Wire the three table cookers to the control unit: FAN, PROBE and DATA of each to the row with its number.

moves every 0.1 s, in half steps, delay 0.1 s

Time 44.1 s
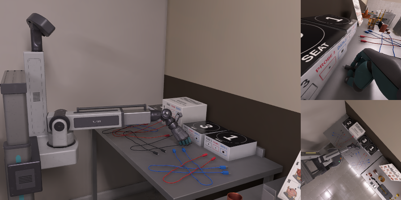C514 R563667664541588525545505411000t518535603i519559603m507536585r492531577l482532569e503625669

R496482499t502515492i503487492m500498496r500499496l502500496
R490468500t501510495i501491496m500498496r500499496l502500496
R487456507t501507496i501494497m500499496r500499496l501499496
R481450527500500502500m500499496r500499496l500499496
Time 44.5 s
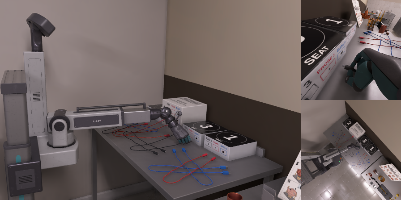C514 R562665663540588525545505411000t518536604i519558603m507533581r492530573l484531564e502622669

R473450547i502493496m500499496r500499496
R463456565m500499496r500499496l500500498
R457464579500498500500t501509494i501490494m500499496r500499496l500501498
R455474587t501510494i501489493m500500497r500500496
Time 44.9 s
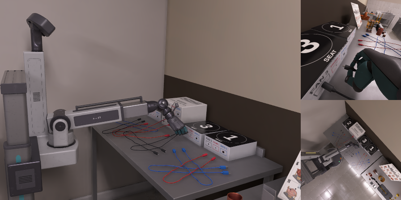C514 R555653673540588525545505411000t518536604i520559604m507532575r492528568l483530559e497612676

R453478588500498502500t501512493i502488492m500500497
R453480586t501514492i503486491m500501498r500500497
R453482588500498502500t502515491i504485490m500501498r500500497
R455480587t502516490
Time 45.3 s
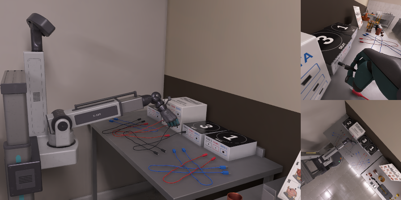C514 R545647692539588525546505411000t517536604i519558604m507532571r492528565l483531557e487608692

R455480587500498502500r500501498
R453484588
R453490586498498502500
R456508583
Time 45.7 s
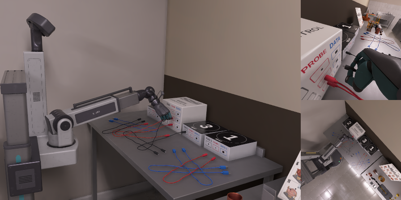C514 R534643712539589526547505412000t517536604i519558603m507532570r492529564l483531557e479604708

R459532578500498502500
R468548562
R479552545t502514491i503486491l501500500
R496546531t502516489i503485489
